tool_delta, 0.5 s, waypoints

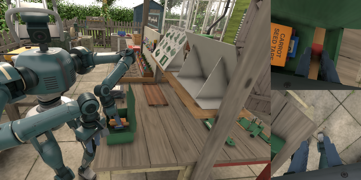R -146 486 400, 0 100 0, -48 0 -88, 30. L -64 538 611, 41 91 -2, 19 -11 -98, 20. Base. Camera 648, 2 48 88, 100 -5 0

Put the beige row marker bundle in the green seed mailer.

R500500500 L483499542500500500492 B500500500
